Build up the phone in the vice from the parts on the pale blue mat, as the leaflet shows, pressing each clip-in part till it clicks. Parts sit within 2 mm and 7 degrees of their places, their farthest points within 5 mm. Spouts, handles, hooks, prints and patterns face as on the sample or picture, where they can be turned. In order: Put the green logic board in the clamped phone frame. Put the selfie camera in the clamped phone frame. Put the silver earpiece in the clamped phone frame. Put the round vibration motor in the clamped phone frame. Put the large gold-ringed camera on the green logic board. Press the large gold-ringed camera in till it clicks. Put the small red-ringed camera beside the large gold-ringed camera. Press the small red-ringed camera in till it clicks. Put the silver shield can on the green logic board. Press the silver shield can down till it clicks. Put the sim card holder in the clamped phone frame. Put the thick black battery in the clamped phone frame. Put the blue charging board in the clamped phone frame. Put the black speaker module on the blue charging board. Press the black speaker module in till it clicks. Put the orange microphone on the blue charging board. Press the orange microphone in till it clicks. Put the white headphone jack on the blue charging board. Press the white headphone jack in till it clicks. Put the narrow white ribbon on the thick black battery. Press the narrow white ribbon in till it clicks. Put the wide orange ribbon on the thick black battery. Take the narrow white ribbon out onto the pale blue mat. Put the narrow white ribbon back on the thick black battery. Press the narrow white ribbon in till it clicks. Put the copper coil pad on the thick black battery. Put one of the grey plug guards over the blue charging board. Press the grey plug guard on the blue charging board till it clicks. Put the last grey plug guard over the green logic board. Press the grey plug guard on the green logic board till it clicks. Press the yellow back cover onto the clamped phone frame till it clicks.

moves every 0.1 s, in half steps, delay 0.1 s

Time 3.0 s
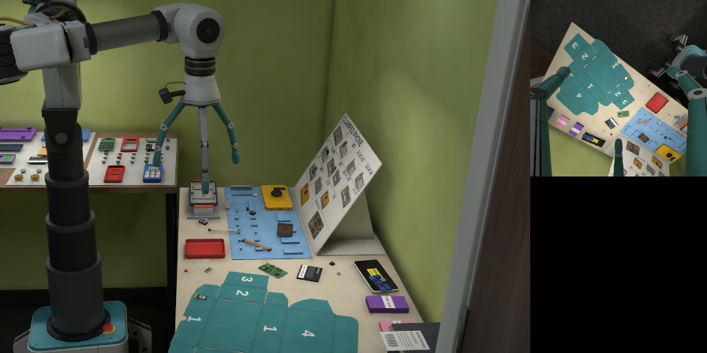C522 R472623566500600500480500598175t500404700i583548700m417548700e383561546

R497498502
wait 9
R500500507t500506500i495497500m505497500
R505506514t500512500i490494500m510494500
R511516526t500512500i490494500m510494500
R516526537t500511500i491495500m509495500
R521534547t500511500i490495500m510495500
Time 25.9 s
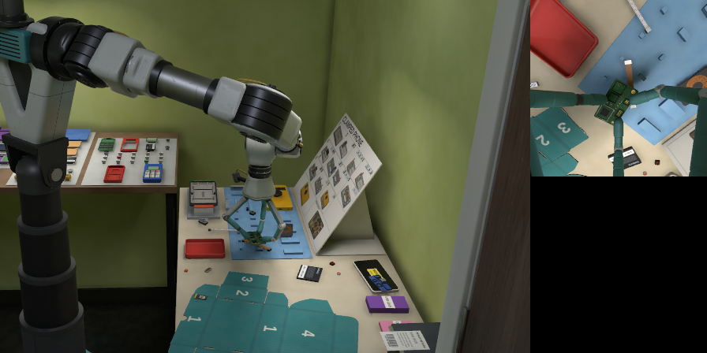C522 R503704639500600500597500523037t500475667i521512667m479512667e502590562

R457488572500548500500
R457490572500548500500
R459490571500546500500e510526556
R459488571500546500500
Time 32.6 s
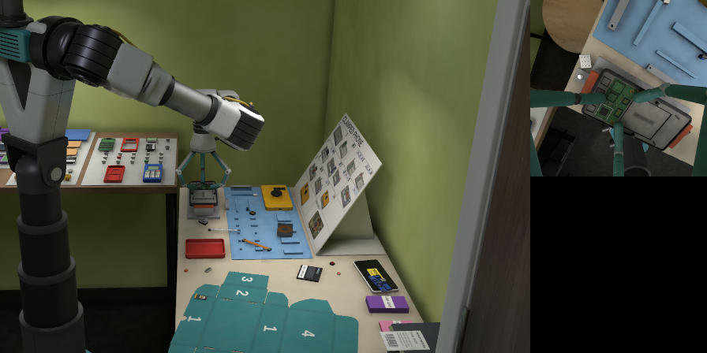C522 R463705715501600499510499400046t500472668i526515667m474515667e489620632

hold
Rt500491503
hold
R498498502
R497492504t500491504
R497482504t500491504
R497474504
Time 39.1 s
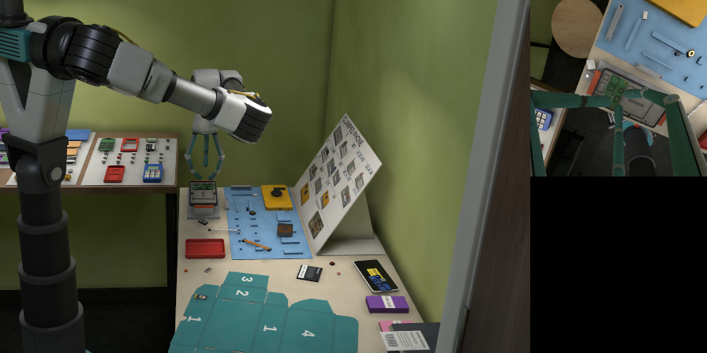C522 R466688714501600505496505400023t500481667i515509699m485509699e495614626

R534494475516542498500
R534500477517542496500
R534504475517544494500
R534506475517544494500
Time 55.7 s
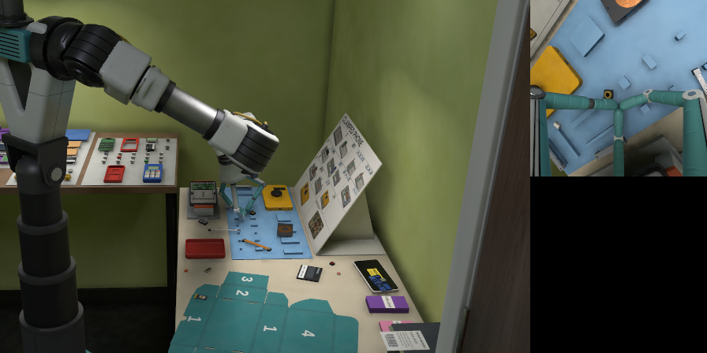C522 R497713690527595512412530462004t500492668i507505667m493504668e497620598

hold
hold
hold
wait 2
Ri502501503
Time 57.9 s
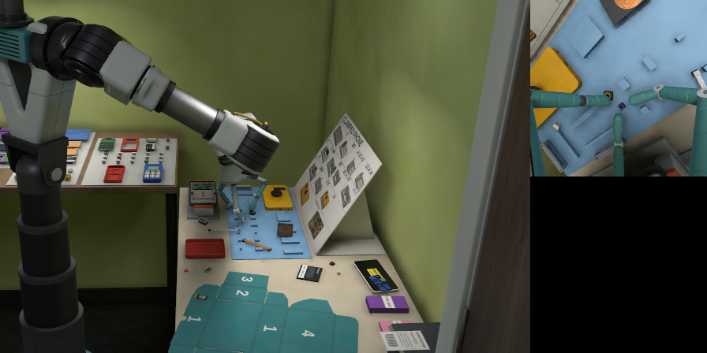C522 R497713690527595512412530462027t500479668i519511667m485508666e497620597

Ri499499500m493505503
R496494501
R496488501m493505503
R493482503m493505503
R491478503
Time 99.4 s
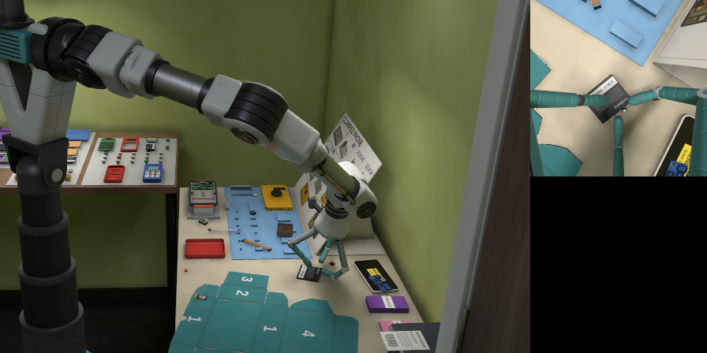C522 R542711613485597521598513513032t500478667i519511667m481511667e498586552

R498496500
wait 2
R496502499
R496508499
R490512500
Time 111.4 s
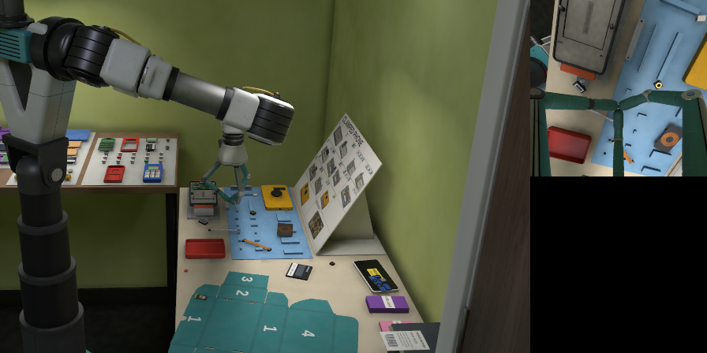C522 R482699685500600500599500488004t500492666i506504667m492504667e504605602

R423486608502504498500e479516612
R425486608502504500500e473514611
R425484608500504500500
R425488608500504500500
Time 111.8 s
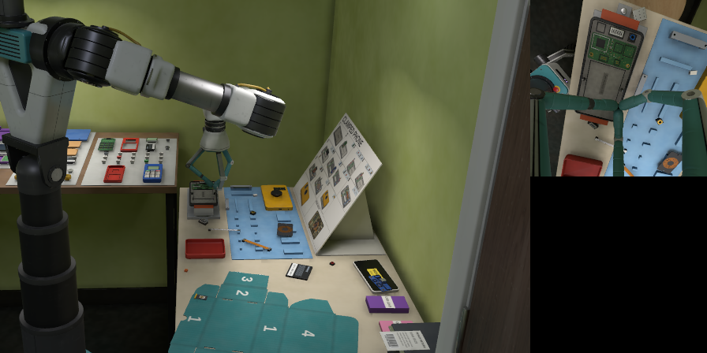C522 R469697704500600500599500486004t500492666i507504667m492504667e499608623

R428492602
R441508586502504500500
R454524564t500503498i499498500m502498499
R472532538
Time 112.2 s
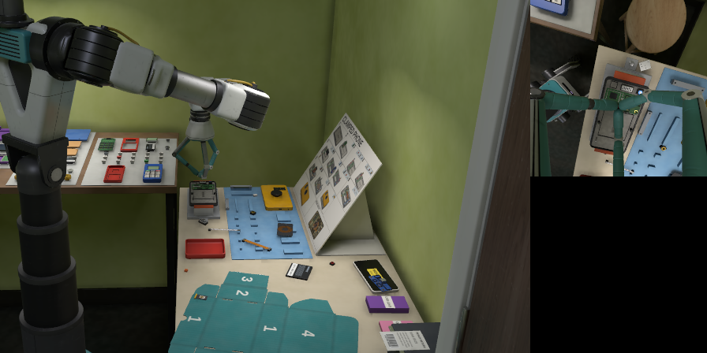C522 R458698721499600500599501483004t500492666i507503667m492504667e491611639

R485530516
R495518503i497499498
hold
hold
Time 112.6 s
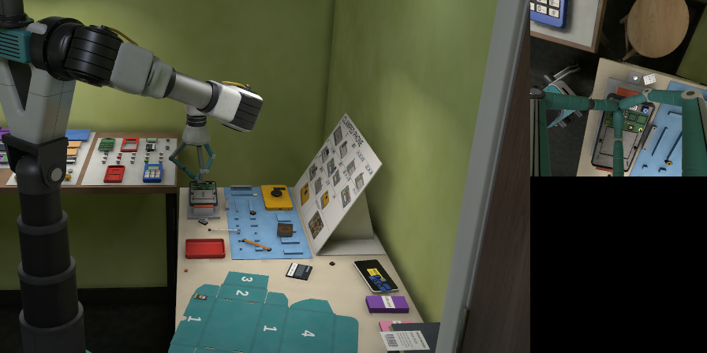C522 R456703723499600500599501483004t500493666i507503668m492504667e489613641

R498500500
hold
hold
hold
hold
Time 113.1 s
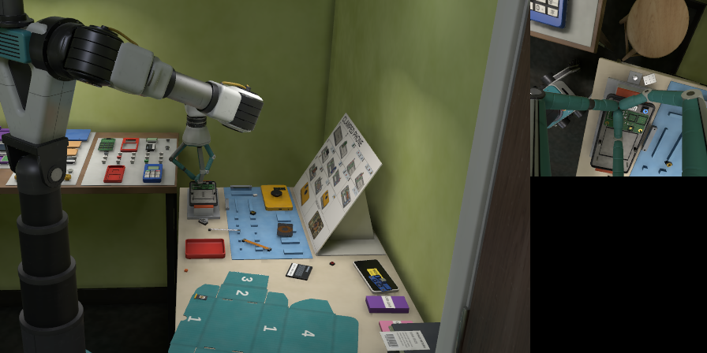C522 R456703723499600501599501483004t500493666i507503668m491504667e489613641

hold
R496498499
R494500499498500498500
hold
R494500499
hold
R496500499
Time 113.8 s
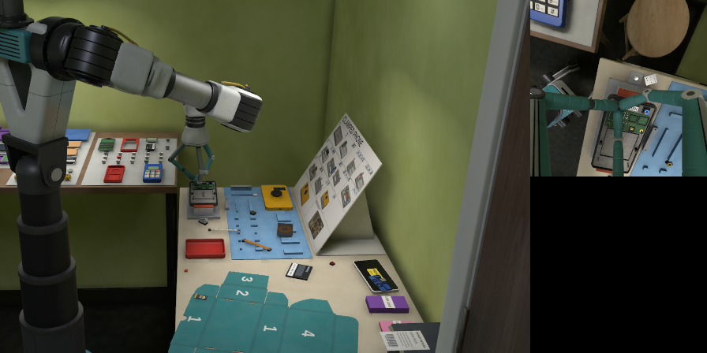C522 R456703723500600500599500483004t500493666i507503668m491504667e488613642

hold
R498502500t500501500i497499498m503499498
R498502500
R498504500
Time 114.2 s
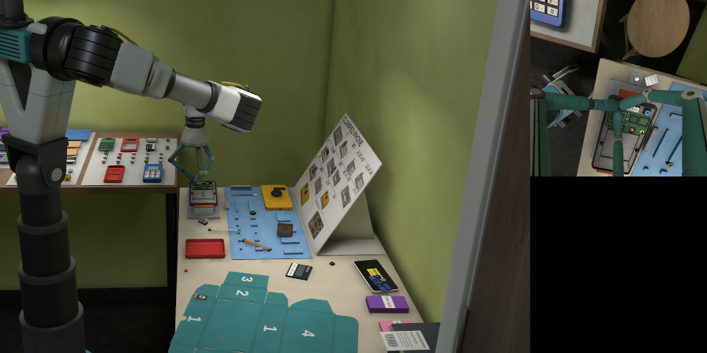C522 R456704723500600500599500483004t500492666i507504667m492504667e488613642

R496504499
R498504500
hold
R498500500
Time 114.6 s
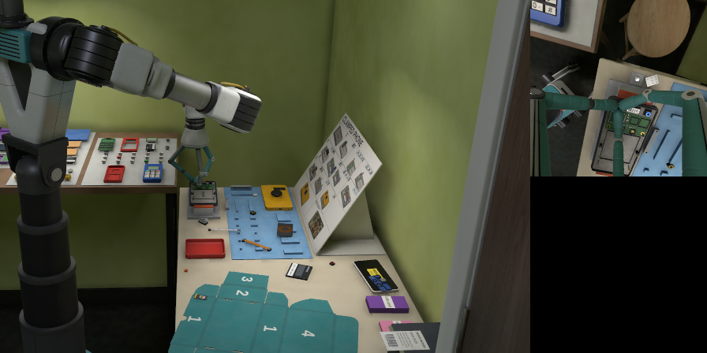C522 R456705723500600500599500483004t500492666i507504667m492504667e488613642

hold
hold
hold
Ri499499499m501500499
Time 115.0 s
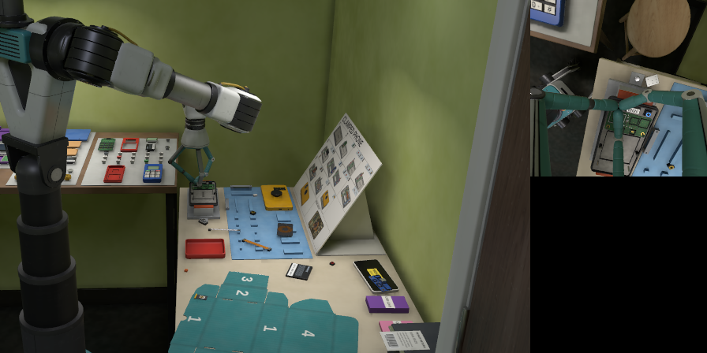C522 R456705723500600500599500483004t500492666i507504667m492504667e488614642

R496496499t500500499i499500500m501500500
Rt500499500i501501500m499500500
Rt500498500i502501500m498501500
Rt500497501i503501500m497501500
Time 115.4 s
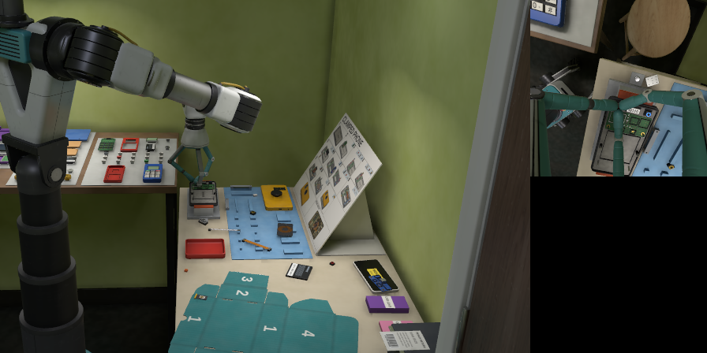C522 R456705723500600500599500483006t500491666i507504667m491505667e488613642

Rt500496501i504502500
Rm499501501
hold
hold
hold
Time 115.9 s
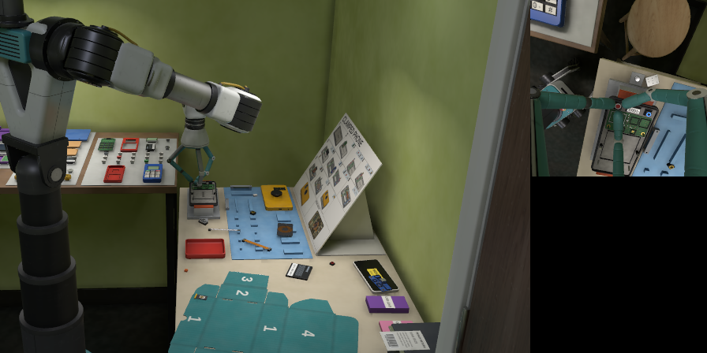C522 R456705723500600500599500483013t500487667i511506667m489506668e488613642

R498494500
R498486500
R498478500
R498476500
R498480500
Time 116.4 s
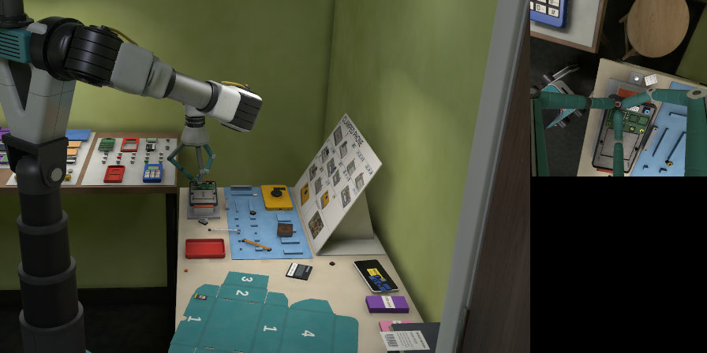C522 R456702723500600500599500483013t500487667i511506667m489506668e489612642

hold
R498494500
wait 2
R496500499t500504501i496498501m505498500
R496504497
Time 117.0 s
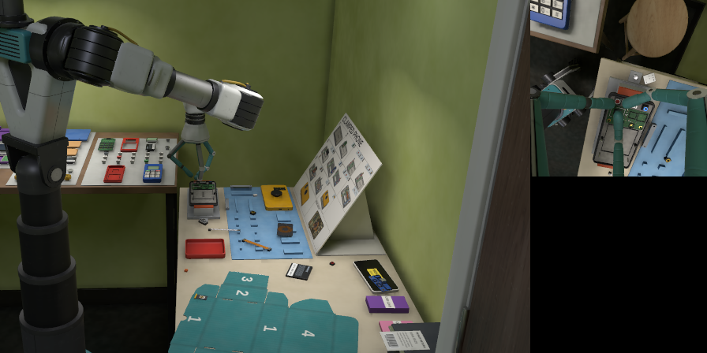C522 R456701723500600500599500483013t500488667i511506667m489506668e489612642

R496508497t500505500i496498500m505497500
R496508497502500500500t500506500i495497500m504497500
R496508497t500505500i495497500m504497500
R496510497t500501499i499499499m501499499
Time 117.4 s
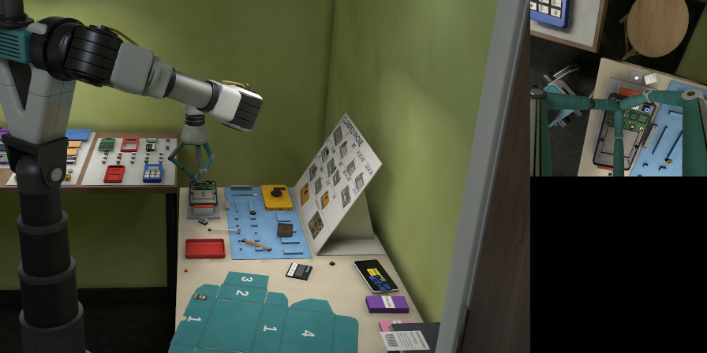C522 R456702723500600500599500483000t500494668i506503668m495503668e489613642

R496510497t500502498i498499498m503498498
R498508500
R498504498
hold
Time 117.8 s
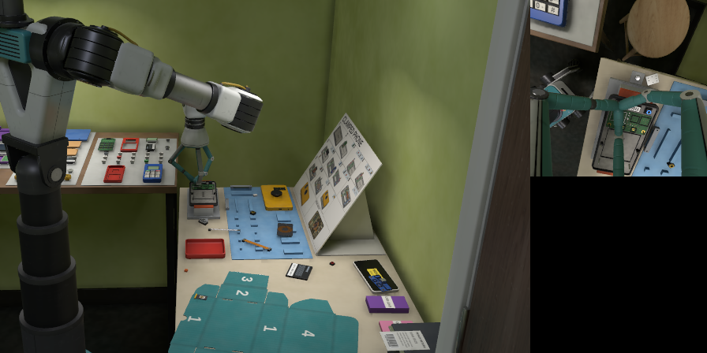C522 R456704723500600501599500483000t500494668i506503668m495503668e488613641

hold
R500498500
R499498504
R497498504
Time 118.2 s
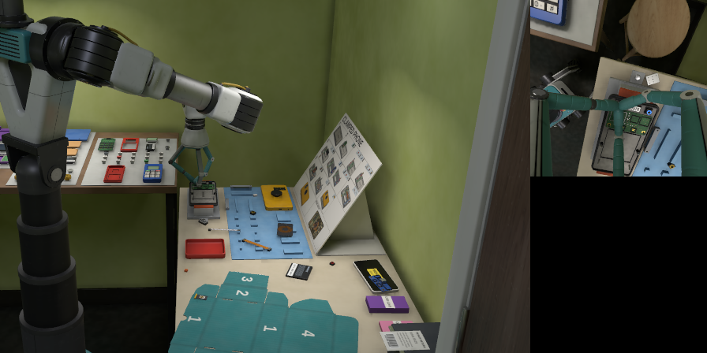C522 R456705723500600501599500483000t500495668i506503668m495503668e489613641

R493498503
hold
R494498499
R495498495
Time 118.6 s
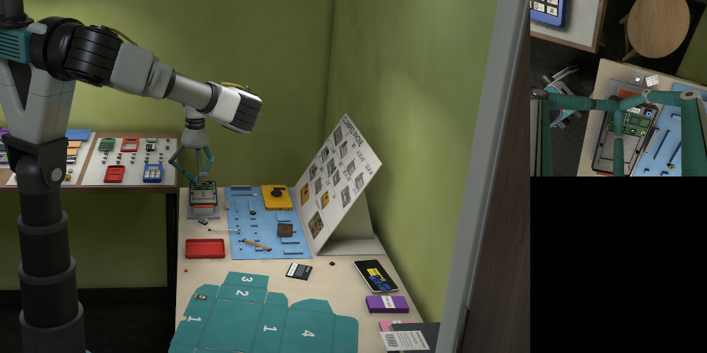C522 R456705723500600501599500483000t500495668i506503668m495503668e488613642

R497498495
R501498496
hold
R500500502
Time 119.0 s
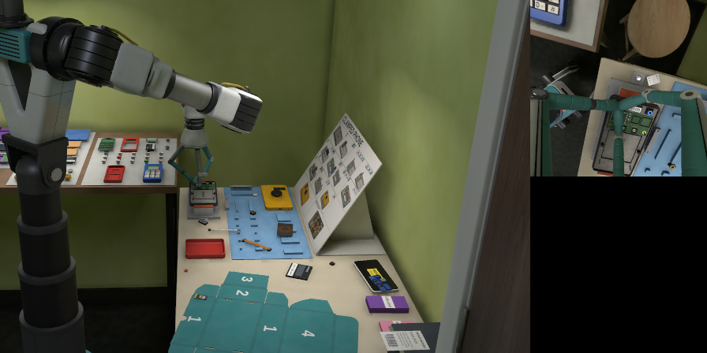C522 R455705722500600501599500483000t500494668i506503668m495503668e489613641

hold
hold
R498498500
hold
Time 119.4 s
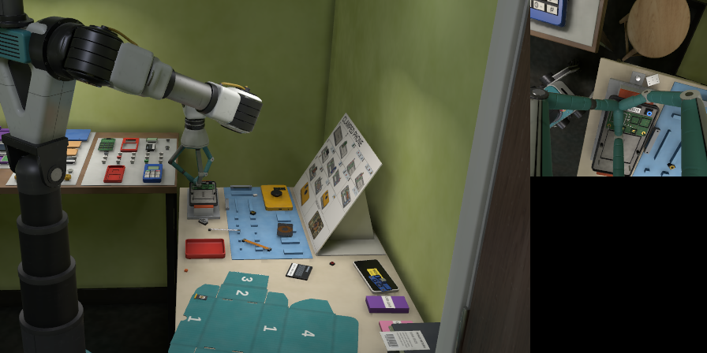C522 R456705723500600501599500483000t500494668i506503668m495503668e488613642

hold
R498488500t500501499i499500499m501499499
R498478498500502500500t500493500i505503500m495503500
R503464496500516500500t500485500i512507500m487507500
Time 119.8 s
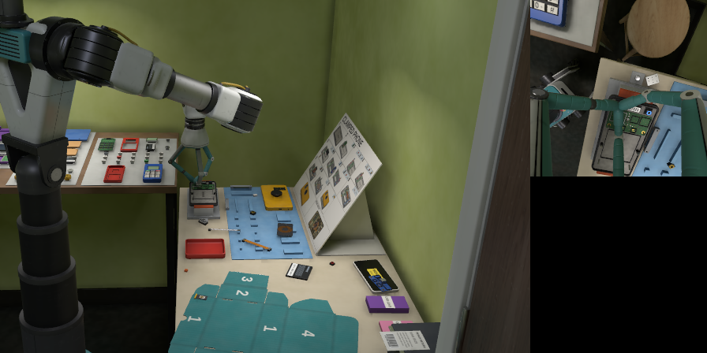C522 R456703723500600501599500483002t500492668i507504668m494503668e489613641

R509458491500530502500t500484500i514508500m486508500
R518462485499540504500i509505500
R530470478501544504500
R536482475501546504500
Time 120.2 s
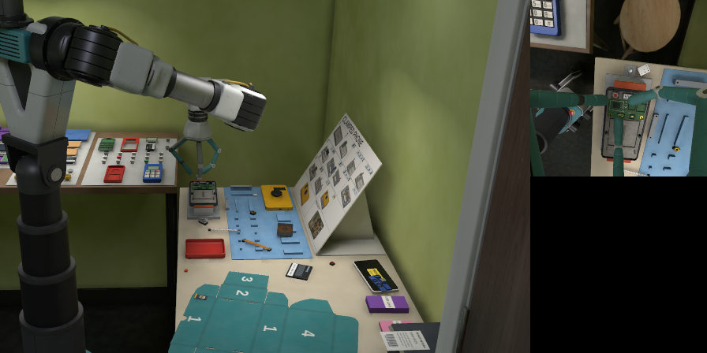C522 R459697721498600501593502462033t500477668i520511668m480511668e492611638

R539490471502546502500
R539496471502546502500
R539500471502546502500
R539502471502548502500
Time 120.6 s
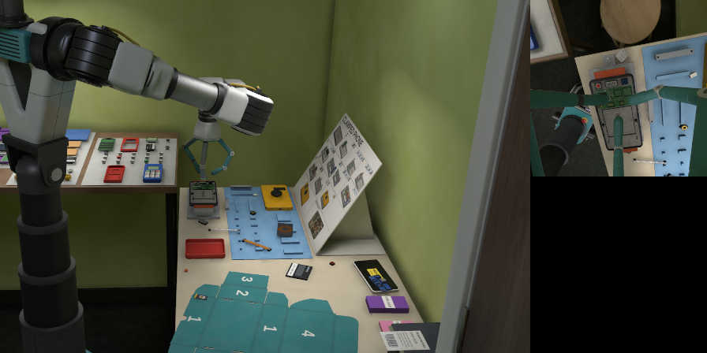C522 R466696716497600503578504437033t500476668i520512668m480511668e496611630

R539504471502546502500
R539504471504546503500
R539504469504546503500
R539502469504546503500
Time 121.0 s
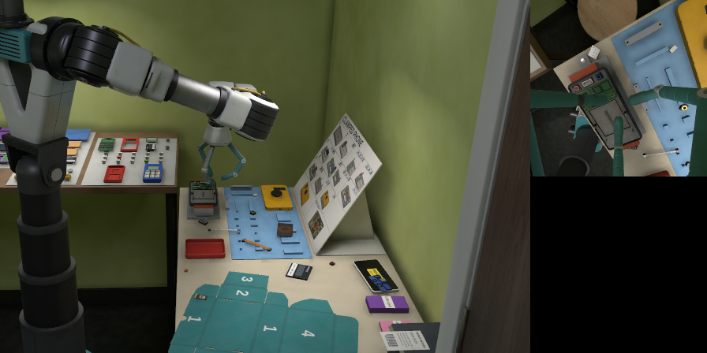C522 R474697711497600506556507418033t500476668i520511668m480511668e498611621

R539502471504546503500
R539504471502546500500
R537502471502546500500
R537502471504546501500
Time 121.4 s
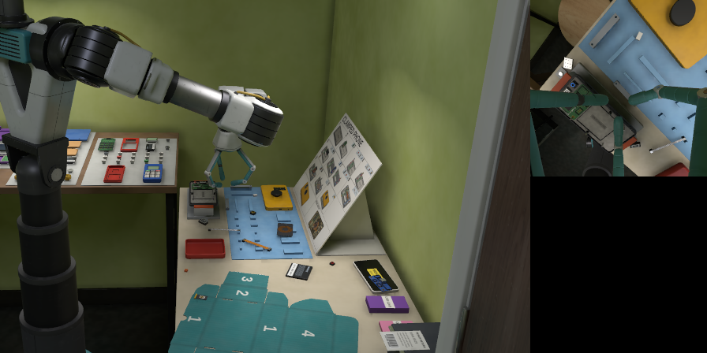C522 R481698706498600508530509405033t500476668i520512668m480511668e500611613

R539504471504546501500
R539504471504546501500
R539504471504546501500
R537504471504546499500
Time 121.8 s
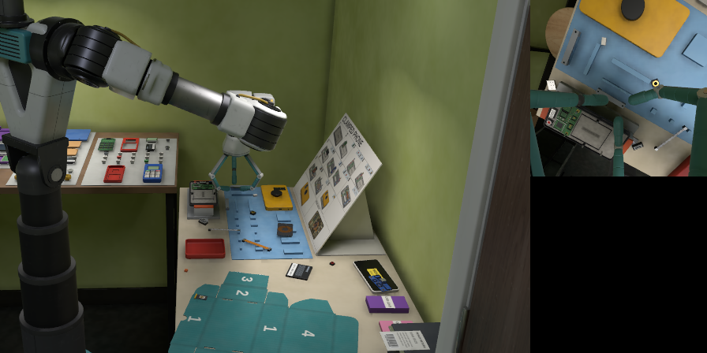C522 R489699701500599511501511401033t500476668i520512668m480511668e501611606

R537504471504546499500
R537508471502546498500
R536512473502546498500
R534518475502546498500
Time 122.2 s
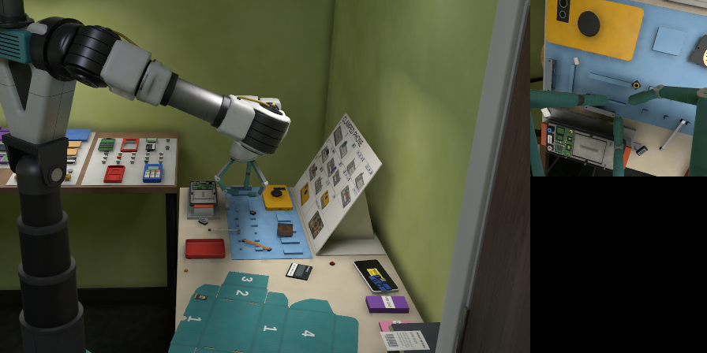C522 R496701696504599513473513405033t500476668i520511668m480511668e502611600

R528524476504546499500
R521532483504546499500
R514538488504544499500
R507538493502532498500
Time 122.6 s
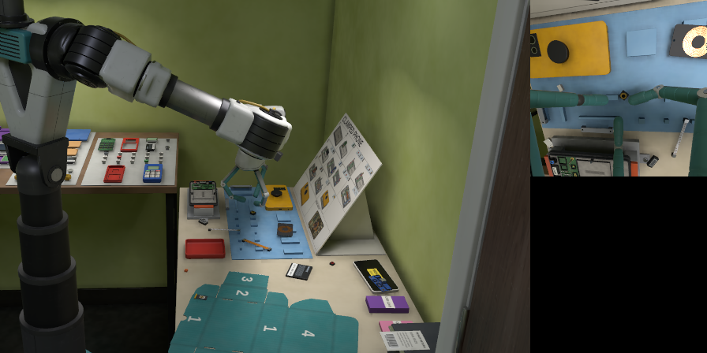C522 R501707692508599513447516417033t500476668i520512668m480511668e501613597

R503530496500520498500
R498518500
hold
R496500499
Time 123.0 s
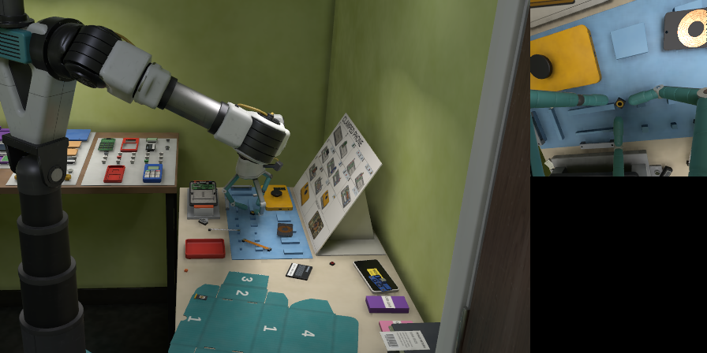C522 R502711692510599513440516422033t500476668i520512668m480511668e500615597

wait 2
R500500500500498500500t500505500i496498500m504498500
R500504502
R501510504500496500500t500502499i497498499m503498499
R501514504500494500500t500509495i489493494m512493494
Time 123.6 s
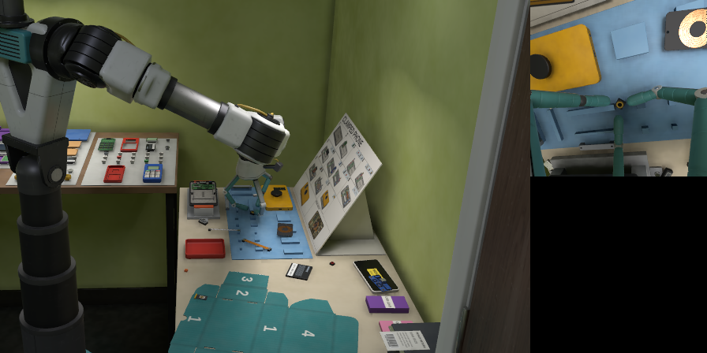C522 R502712692510599513441516421025t500481668i516510668m483509668e500615598

R499512504500492500500t500501500i499499500m501500500
R500510502i502501502
Ri506504504m494504504
Ri506503504m494503504
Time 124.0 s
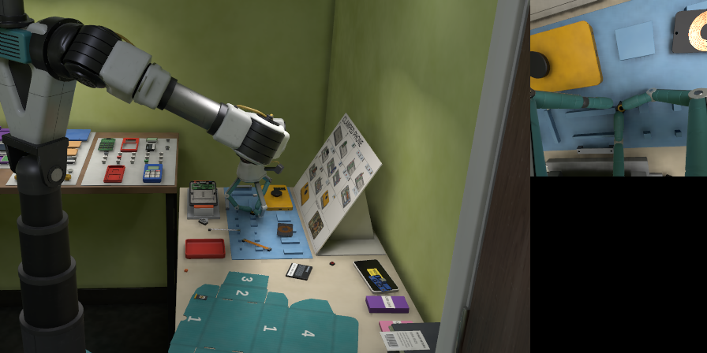C522 R503714693509599513444516419017t500482667i512507664m488507664e500616598

Ri506503504m494503504
Rm494503504
Ri499500500m494503505
Rt500502500i497498499m498501504
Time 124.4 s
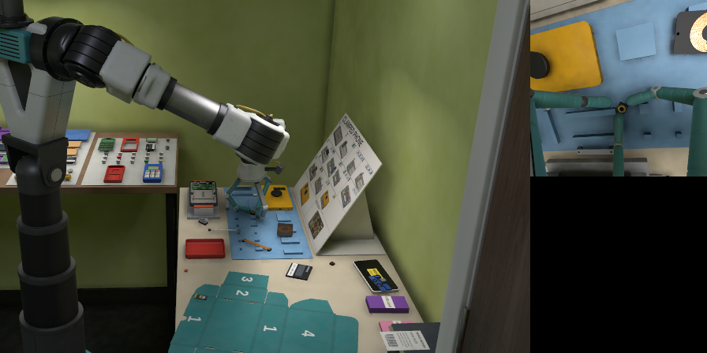C522 R503714693509599513444516419023t500482667i518510668m486508665e500616598

R496500497t500505500i495497499m502500503
R498498498i495497499m502499503
Rt500504500i496498500m502499503
Rt500501499i499500499m500500501
